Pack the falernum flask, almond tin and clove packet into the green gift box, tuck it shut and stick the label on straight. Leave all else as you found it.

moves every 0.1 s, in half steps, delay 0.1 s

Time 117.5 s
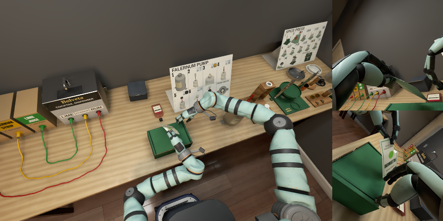C560 R534696350485599496404484476038t512514605i518565606m504565605e613633312 L515684328471551581560576475000t511460603i518459604m504457604e475695256

R488494518506500484500 L498494497509480474500t508474484i498522485
R491494516504500485500 L499494496507480475500t507479489i498519489m500504498
R492494513504500488500 L499492496508482477500t507481490i498518489
R491494509503500491500 L499494496506486481500
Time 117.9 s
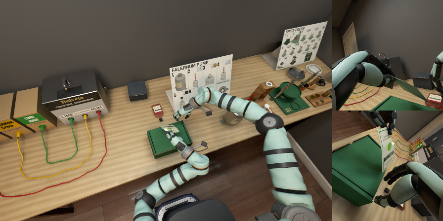C560 R532696354497600498403496476038t512514605i518565606m504565605e604631313 L515683327469552580577563490000t511461603i518459604m503457604e486700253

R495494503503500493500 L499496498505490487500
L499496498
hold
R498498497
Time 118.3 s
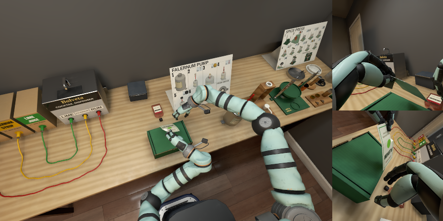C560 R531696356500600500403500476038t512514605i518565606m504565605e600630312 L515683327468552579582556496000t511461603i518459604m503458604e492702252

hold
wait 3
L499496496
Lt508480490
hold
